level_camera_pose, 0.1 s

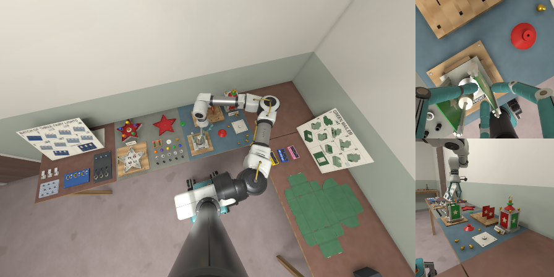R -25 957 424, 6 100 -1, 71 -5 -70, 24, tips 0 -18 200, 16 9 200, -16 9 200. Base. Camera 1145, 0 93 36, 100 0 0
R494739356506600499571495430024t500500500i500500500m500500500 B500500500

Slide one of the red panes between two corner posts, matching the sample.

R497737371505600499571496429024i499499500
